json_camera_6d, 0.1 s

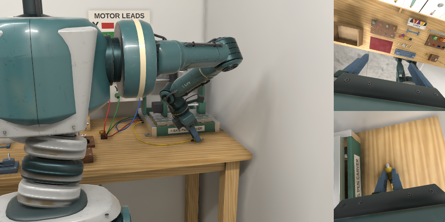R 110 100 1406, 47 78 41, 33 27 -90, 14. L -759 -214 1064, -1 96 28, 97 -7 25, 110. Base. Camera 499, 1 -96 -28
{"right": {"position": [0.110, 0.100, 1.406], "rotation": [0.818, -0.559, 0.135, 0.332, 0.268, -0.904], "gripper": 0.014}, "left": {"position": [-0.759, -0.214, 1.064], "rotation": [-0.261, -0.269, 0.927, 0.965, -0.067, 0.253], "gripper": 0.110}, "base": [0.000, 0.000, 0.000]}

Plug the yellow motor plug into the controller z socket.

{"right": {"position": [0.110, 0.087, 1.403], "rotation": [0.818, -0.559, 0.135, 0.333, 0.269, -0.904], "gripper": 0.000}, "left": {"position": [-0.759, -0.214, 1.064], "rotation": [-0.261, -0.269, 0.927, 0.965, -0.067, 0.253], "gripper": 0.110}, "base": [0.000, 0.000, 0.000]}
